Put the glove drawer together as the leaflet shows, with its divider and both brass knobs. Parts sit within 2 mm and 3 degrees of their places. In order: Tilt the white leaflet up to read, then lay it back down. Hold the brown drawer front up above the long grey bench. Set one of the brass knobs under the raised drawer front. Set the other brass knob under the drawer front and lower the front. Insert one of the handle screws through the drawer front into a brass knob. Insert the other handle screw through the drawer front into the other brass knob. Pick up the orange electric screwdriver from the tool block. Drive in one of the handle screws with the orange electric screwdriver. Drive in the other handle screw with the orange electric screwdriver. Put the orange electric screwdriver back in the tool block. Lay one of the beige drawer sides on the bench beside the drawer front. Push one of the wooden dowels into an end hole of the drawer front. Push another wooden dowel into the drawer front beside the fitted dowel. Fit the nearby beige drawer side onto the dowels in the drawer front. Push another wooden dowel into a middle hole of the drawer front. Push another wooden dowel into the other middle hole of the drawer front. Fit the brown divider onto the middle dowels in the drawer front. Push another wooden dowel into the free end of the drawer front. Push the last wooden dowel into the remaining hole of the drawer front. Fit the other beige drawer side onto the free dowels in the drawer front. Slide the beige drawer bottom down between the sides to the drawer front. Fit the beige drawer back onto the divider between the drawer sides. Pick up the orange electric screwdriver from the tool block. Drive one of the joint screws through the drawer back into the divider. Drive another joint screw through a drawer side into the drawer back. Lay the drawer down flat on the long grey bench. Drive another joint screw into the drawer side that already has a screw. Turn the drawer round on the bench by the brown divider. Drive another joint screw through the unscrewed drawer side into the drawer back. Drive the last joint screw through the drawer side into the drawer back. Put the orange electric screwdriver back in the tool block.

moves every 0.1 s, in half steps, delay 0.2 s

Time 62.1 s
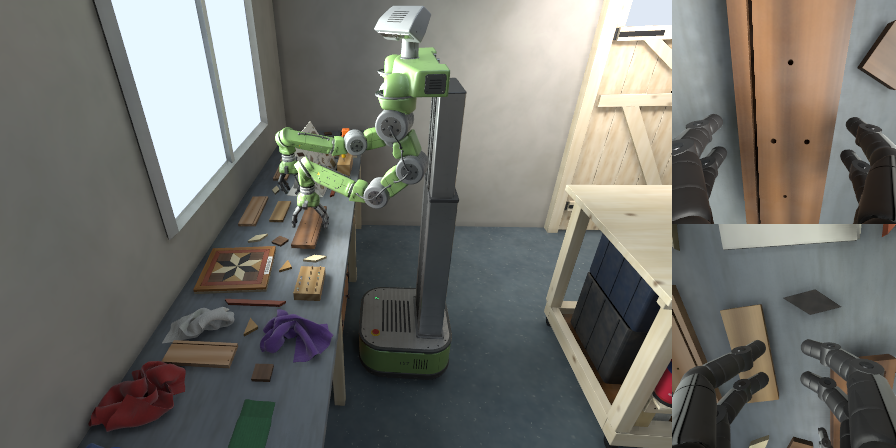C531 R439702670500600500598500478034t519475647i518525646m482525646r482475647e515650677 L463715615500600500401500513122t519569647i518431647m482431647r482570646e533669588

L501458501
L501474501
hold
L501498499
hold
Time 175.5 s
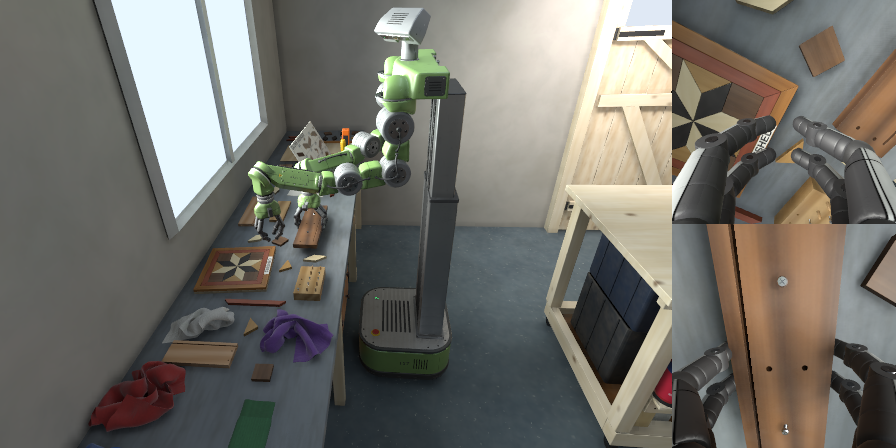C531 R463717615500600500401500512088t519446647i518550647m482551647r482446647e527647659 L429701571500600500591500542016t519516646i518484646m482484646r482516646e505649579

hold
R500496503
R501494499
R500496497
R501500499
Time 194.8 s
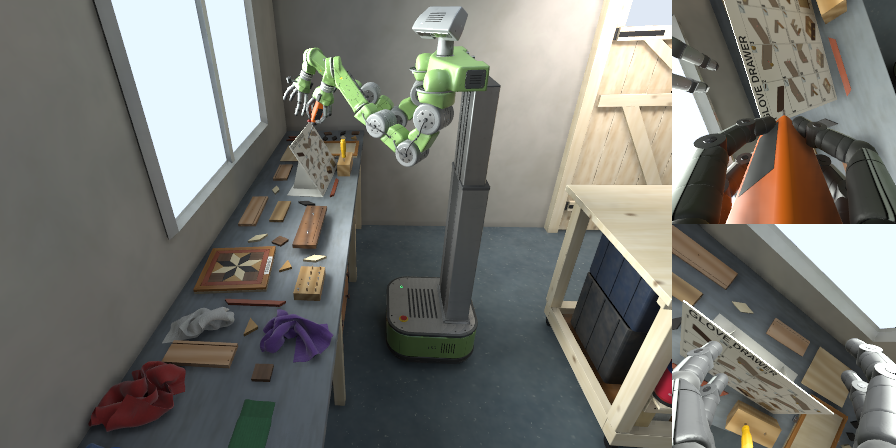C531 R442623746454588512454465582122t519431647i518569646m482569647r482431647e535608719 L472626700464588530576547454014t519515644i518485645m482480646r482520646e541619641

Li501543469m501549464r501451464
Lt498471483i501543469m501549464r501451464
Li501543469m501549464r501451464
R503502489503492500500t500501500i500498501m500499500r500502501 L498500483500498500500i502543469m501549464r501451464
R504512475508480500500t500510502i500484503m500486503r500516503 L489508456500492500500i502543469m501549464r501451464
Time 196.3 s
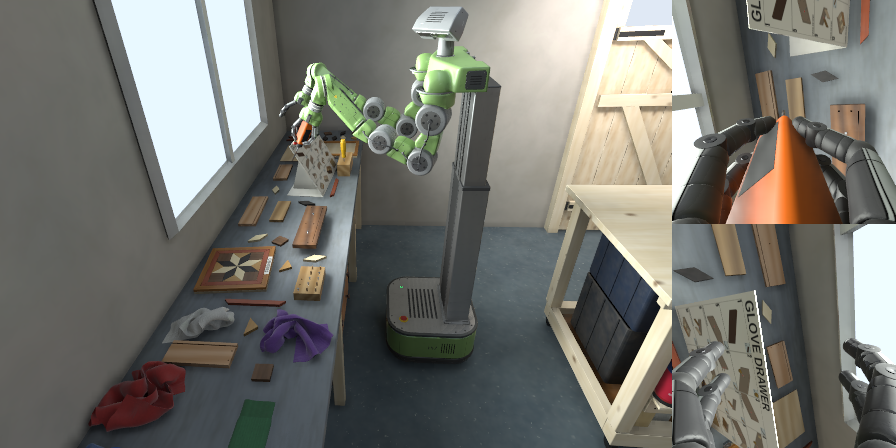C531 R444638723450587501415451518118t519433647i518567647m482567647r482433647e540624712 L457638657456588518586547479014t519515644i518485645m482480646r482520646e541630623

R514540445521442502500 L490508460499490501500i502543469m502549464r502451464
R514540445521442502500 L498502483i502543469m502549464r502451464
R516540447518444502500 Li502543469m502549463r502451463
R516540447518444502500 Li502543469m502549463r502451463
R516540447517442503500 Li502543469m502549463r502451463
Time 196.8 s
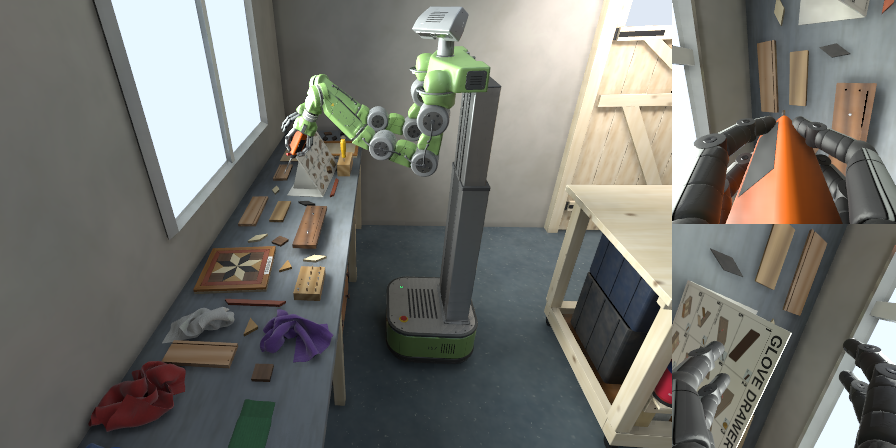C531 R447648708451587492420451465118t519433647i518567647m482567647r482433647e544634708 L452642643454588513587547489014t519515644i518485645m482480646r482520646e541633617

R519542447518442505500 Li502543469m502549463r502451463
R520542448518442505500 Li502543469m502549463r502451463
R520542448517442503500e495544489 Li502543469m502549463r502451463e477518505
R520542451517442503500 Li502543469m502549463r502451463e477518505
R518542452515442505500 Li502543469m502549463r502451463
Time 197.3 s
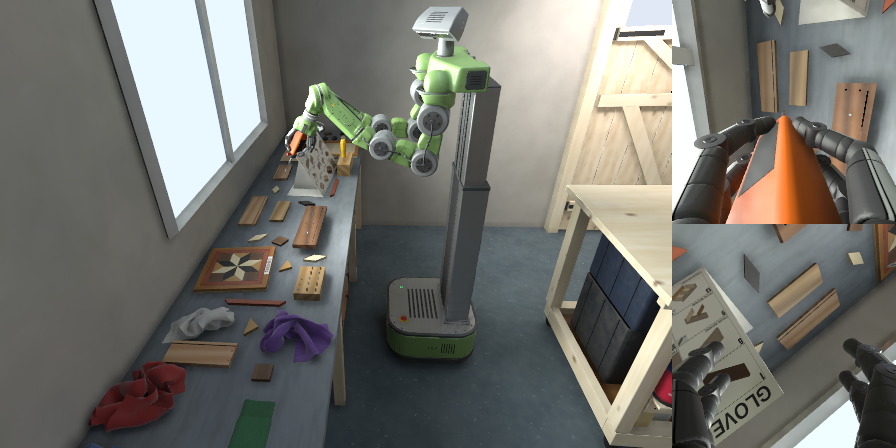C531 R451660694455587482452459423118t519433647i518567647m482567647r482433647e547642704 L452642643454588513587547489014t519515644i518485645m482480646r482520646e541633617

R520544454515442505500 Li502543469m502549463r502451463
R521542455515440505500 Li502543469m502549463r502451463
R521540455515442505500 L504496499i502543469m502549463r502451463e481512504
R520542457514442506500 Li502543469m502549463r502451463e481512504
R520542457514442506500 Lt498472483i502543469m502549463r502451463e481512504
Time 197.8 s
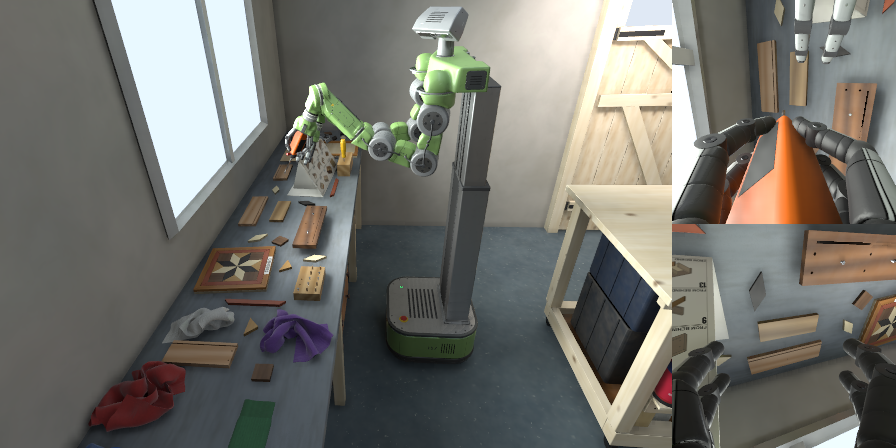C531 R456671682463589473500471404118t519433647i518567647m482567647r482433647e547651701 L452642643454588513587547489014t519515644i518485645m482480646r482520646e540633618

R520542460514440506500 Li502543469m502549463r502451463e481512504
R518542458514440506500 Li502543469m502549463r502451463e481512504
R518544461513442505500 Li502543469m502549463r502451463e481512504
R518544461513442505500 Li502543469m502549463r502451463e481512504
R518544461513442505500 Li502543469m502549463r502451463e481512504
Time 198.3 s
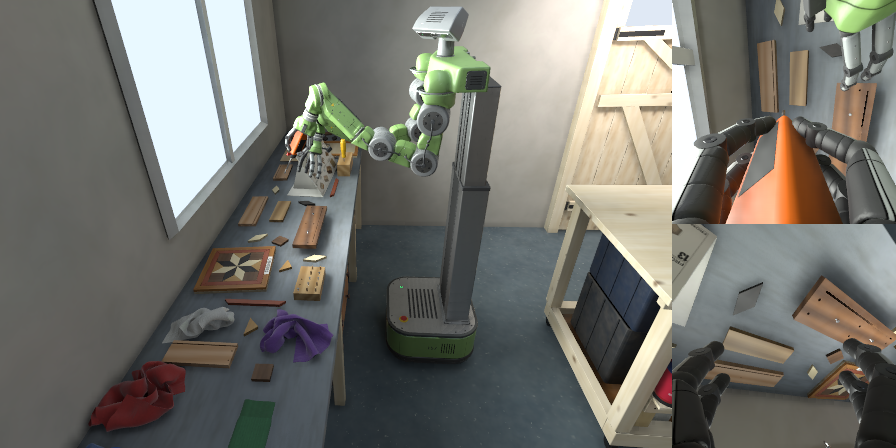C531 R460683670475591468551485415118t519433647i518567647m482567647r482433647e547655698 L452642643454588513587547489014t519515644i518485645m482480646r482520646e540633618

R518544461513440505500 Li502543469m502549463r502451463e481512504
R517542462513440505500 Li502543469m502549463r502451463e481512504
R518542464510442505500 Li502543469m502549463r502451463e481512504
R517540465510446505500 Li502543469m502549463r502451463e481512504
R515532472508454503500 Li502543469m502549463r502451463e481512504
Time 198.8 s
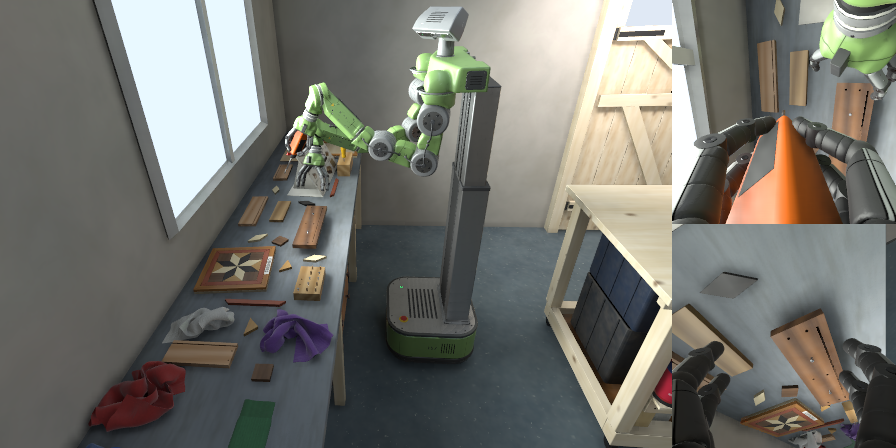C531 R465695660488594469588495452118t519433647i518567647m482567647r482433647e545658694 L452642643454588513587547489014t519515644i518485645m482480646r482520646e540633618

R512524478507464502500e492498491 Li502543469m502549463r502451463e484514504
R509516486504478502500 Li502543469m502549463r502451463
R506504495501490501500 Li502543469m502549463r502451463
Li502543469m502549463r502451463
Lt498472484i502543469m502549463r502451463
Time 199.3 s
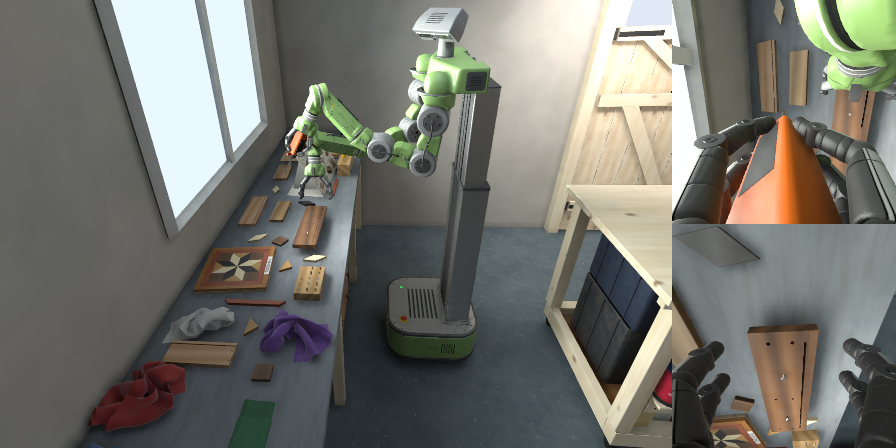C531 R468703653497596473599499487118t519433647i518567647m482567647r482433647e543658690 L452642643454588513587547489014t519515644i518485645m482480646r482520646e539636618

Li502543469m502549463r502451463
Li502543469m502549463r502451463
Li502543470m502549463r502451463
R501498501 L503496503i502543470m502549463r502451463
L503496503i502542470m502549463r502451463
R503498503 Li502542470m502549463r502451463
Li502542470m502549463r502451463
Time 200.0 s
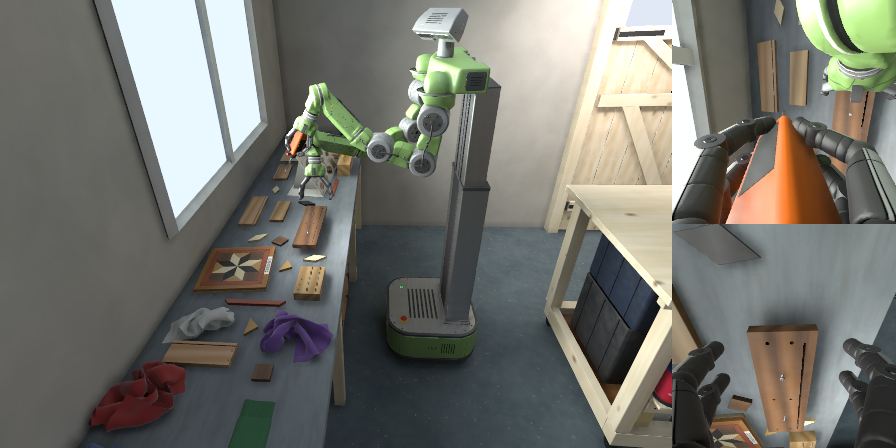C531 R468703653497596473599499489118t519433647i518567647m482567647r482433647e543658690 L452642643454588513587547489014t519515644i518485645m482480646r482520646e538635618

Li502542470m502549463r502451463
R501500499e500488500 Li502542470m502549463r502451463
R500520492e500496497 Li502542470m502549463r502451463e500492500
R500540486 Li502542470m502549463r502451463
R502554484 Li502542470m502549463r502451463
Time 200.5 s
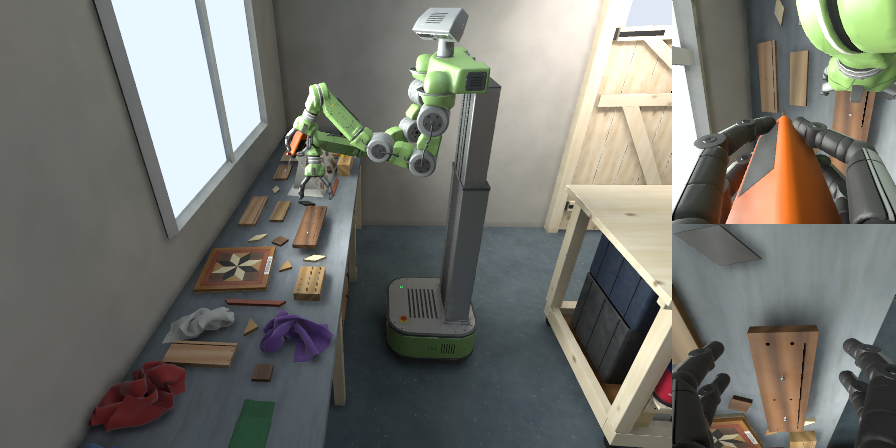C531 R468703654497596473599499488118t519433647i518567647m482567647r482433647e543658690 L452642643454588513587547489014t519515644i518485645m482480646r482520646e539635618

R499548484500500503500 Li502542470m502549463r502451463
R502544487 Li502542470m502549463r502451463
R502532490 Li502542470m502549463r502451463
R503516494 Li502542470m502549463r502451463
Li502542470m502549463r502451463
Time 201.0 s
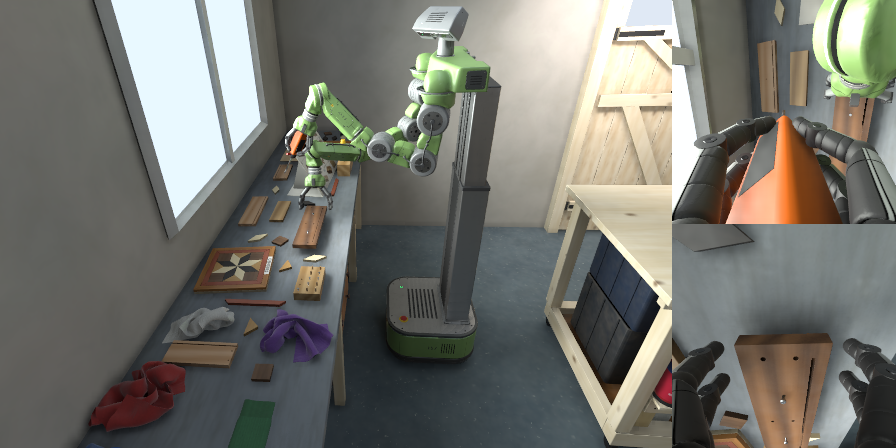C531 R467715650497596473599500489118t519433647i518567647m482567647r482433647e543661688 L451642643454588513587547489014t519515644i518485645m482480646r482520646e539635618

Li502542470m502549463r502451463
Li502542470m502549463r502451463
Rt500503500i500497500m500497500r500503500 Li502542470m502549463r502451463
Rt500509500i500491500m500492500r500508500 Li502542470m502549463r502451463
Rt500512500i500488500m500488500r500512500 Li502542470m502549463r502451463
Ri500488500m500489500r500512500 Li502542470m502549462r502451463
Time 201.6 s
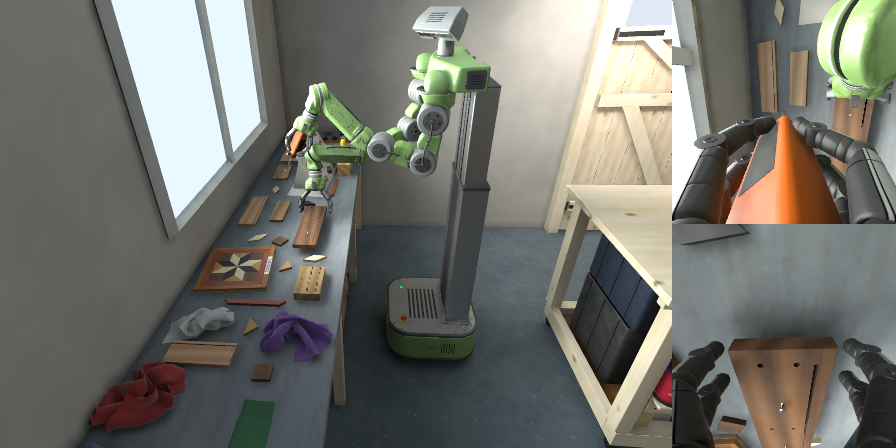C531 R467718649497596473599500489116t519434647i518566647m482566647r482434647e544661688 L452642643454588513587547489014t519515644i518485645m482480646r482520646e539635618

Rt500506500i500495500m500496500r500505500 Li502542470m502549462r502451463
Rt500504500i500496500m500496500r500504500 Li502542470m502549462r502451463
Rt500501501i500487501m500488501r500513501 Li502542470m502549462r502451463
Rt500519501i500461496m500462496r500539496 Li502542470m502549462r502451463
Rt500537496i500441484m500441484r500560484 Li502542470m502549462r502451463
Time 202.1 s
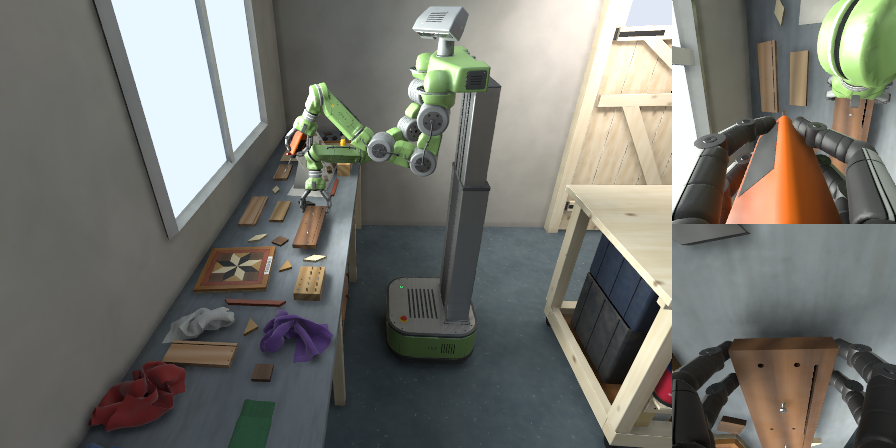C531 R467718649497596473599500488093t519446647i518554646m482555647r482445647e544661688 L452642643454588513587547489014t519515644i518485645m482480646r482520646e539635618

Rt500543493i500437479m500438480r500566479 Li502542470m502549462r502451463
Rt500541494i500440481m500440482r500565480 L503500497499500499500i502542469m502549462r502451462
Rt500535496i500445485m500446486r500558485 L508514479499500493500i502542469m502549462r502451462
Rt500529498i500453490m500454491r500550490 L511532456496498487500i502542470m502549462r502451463
Rt500521500i500463495m500463495r500541495 L513550433495498480500i502542470m502549462r502451463
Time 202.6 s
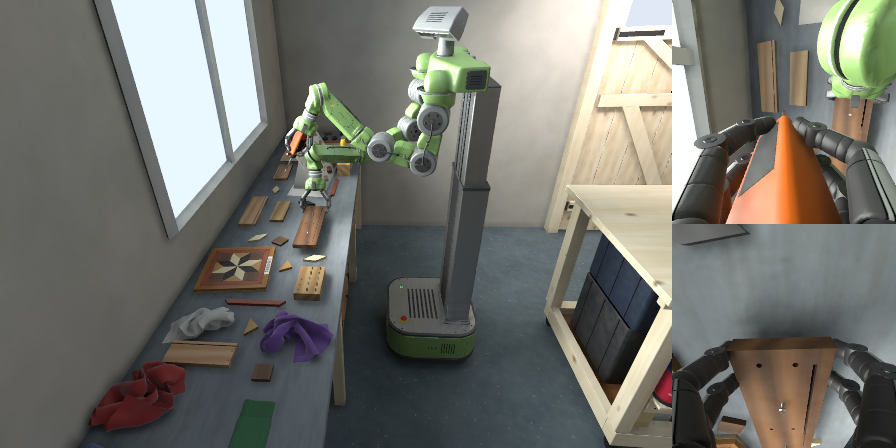C531 R467718649497596473599500489088t519447648i518550647m482551647r482447647e544661688 L452642643454588513588547489014t519515644i518485645m482480646r482520646e539635618

Rt500515500i500471497m500472497r500532497 L515560417492498474500i502542470m502549462r502451463
Rt500511501i500476499m500477499r500527499 L517568407492498471500i502542469m502549462r502451462
Rt500510501i500479499m500480499r500525499 L519572406492498471500i502542469m502549462r502451462
Rt500511501 L519572406492498471500i502542470m502549462r502451462
Rt500517500i500471497m500472497r500534497 L518568409491498473500i502542470m502549462r502451462
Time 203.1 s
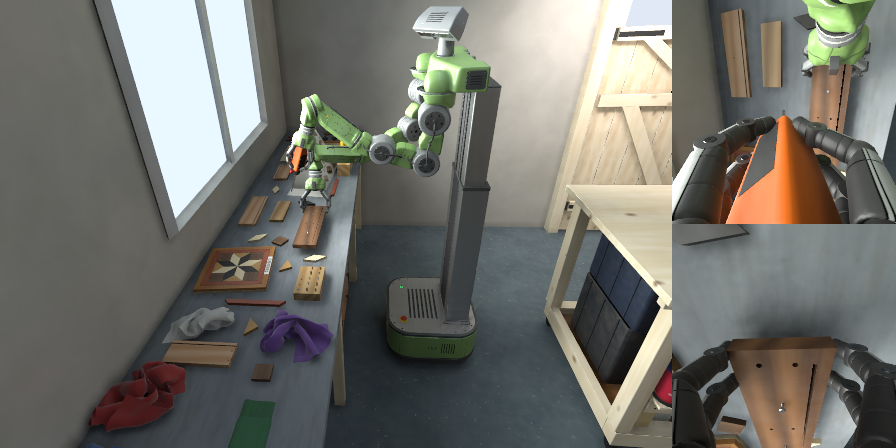C531 R467718649497596473599500489089t519445647i518551647m482551647r482446647e544661688 L455656625471595508595530488014t519515644i518485645m482480646r482520646e539635611

Rt500521500i500466496m500467497r500539496 L517560418491498476500i502542470m502549462r502451462
Rt500522500i500464495m500465496r500541495 L515550431494498479500i502542470m502549462r502451462
L514538445495498483500i502542470m502549462r502451462
L511528459495498489500i502542470m502549462r502451463
Ri500465495 L508514479497500494500i502542470m502549462r502451463
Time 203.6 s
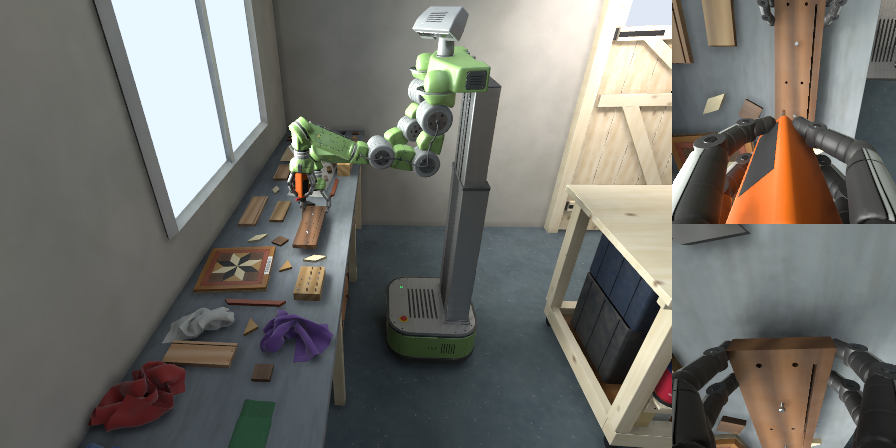C531 R467718649497596473599500489089t519446648i518551647m482551647r482446647e544661688 L459674602494600502599506488014t519515644i518485645m482480646r482520646e536636603

Li502542470m502549462r502451463
Li502542470m502549462r502451463
Rt500520500i500466496m500466496r500539496 Li502542470m502549462r502451463
Li502542470m502549462r502451463
R501498501 L503496500i502542470m502549462r502451463
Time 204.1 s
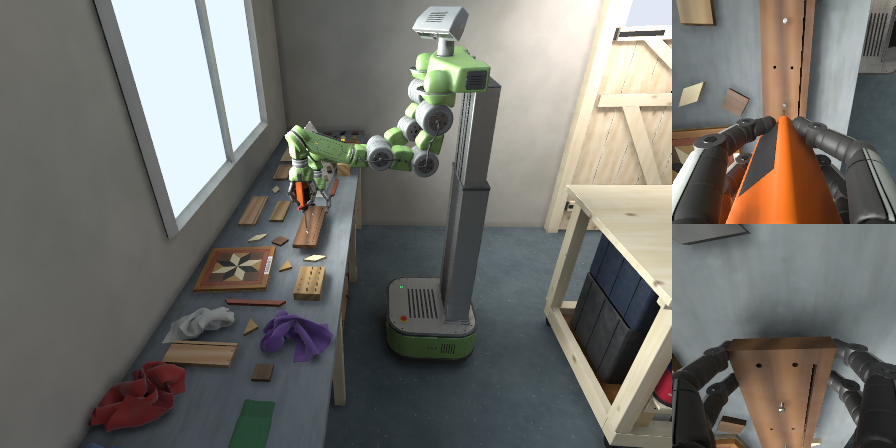C531 R467718649497596473599500489089t519446648i518551647m482551647r482446647e544661688 L461679597500600501599500489014t519515644i518485645m482480646r482520646e535636601

L503496500501500499500i502542470m502549462r502451463
L503496500506500497500i502542470m502549462r502451463
L503496500507500499500t498473485i502542470m502549462r502451462
Li502542470m502549462r502451462
Li502542470m502549462r502451462
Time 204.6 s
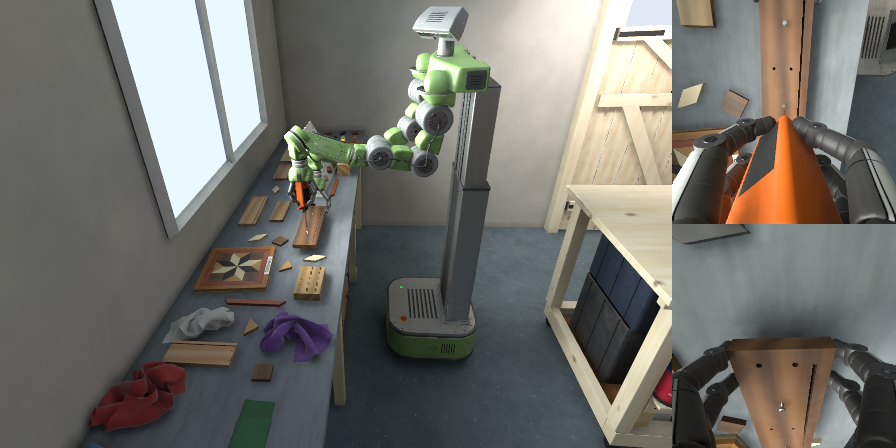C531 R467718649497596473599500489089t519446648i518551647m482551647r482446647e543661688 L461678596501600503599499489014t519515644i518485645m482480646r482520646e535636601

Li502542470m502549462r502451462
Li502542470m502549462r502451462
L503496503i502542470m502549462r502451462
Li502542470m502549462r502451462
L503496503i502542470m502549462r502451462
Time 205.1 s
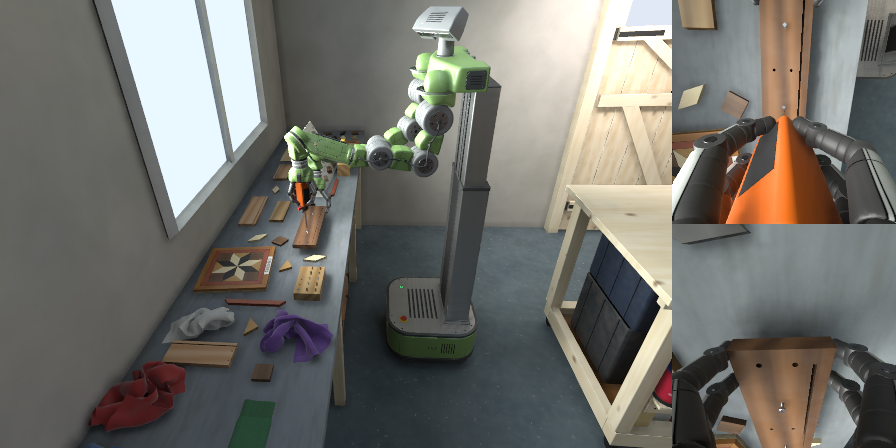C531 R467718649497596473599500489089t519446648i518551647m482551647r482446647e543661688 L461679596501600504599499489014t519515644i518485645m482480646r482520646e535636600

L504496504i502542470m502549462r502451462
Li502542470m502549462r502451462
L503496503i502542470m502549462r502451462
Li502542470m502549462r502451462
Li502542470m502549462r502451462
Li502542470m502549462r502451462
Li503542470m502549462r502451462
